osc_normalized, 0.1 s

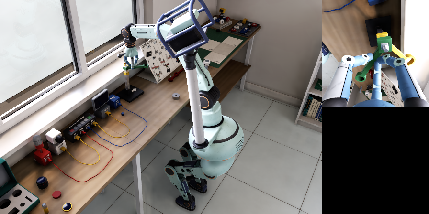R 509 5 232, -1 -2 -100, 73 -69 1, 7, tips 0 -14 145, 4 9 142, -5 9 141. Base. Camera -625 1346 1309, 44 -64 -63, -83 -56 0

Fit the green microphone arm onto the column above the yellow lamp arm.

[0.000, 0.000, -0.015, 0.000, 0.000, 0.000, 0.35, 0.000, 0.000, 0.000, 0.000, 0.000, 0.000, 0.000, 0.000, 0.000, 0.000, 0.000, 0.000]
